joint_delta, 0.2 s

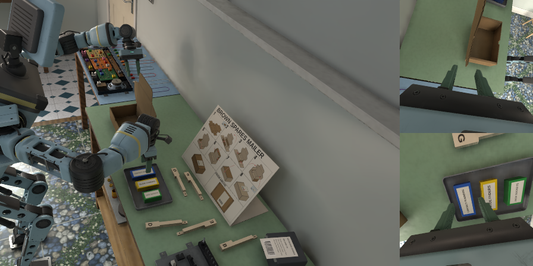R joints 125 57 -90 96 91 -93 41, 541 -351 66, -1 -1 -100, -5 -100 1, 55. L joints 128 28 -75 56 113 -91 -59, 655 164 205, -1 -54 -84, -100 2 0, 41. Torso joints 320. Base. Camera 174 -1268 1017, 44 66 -61, 88 -45 14

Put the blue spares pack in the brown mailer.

R467509494527480531527500 L500500500499500500500500 B500500500
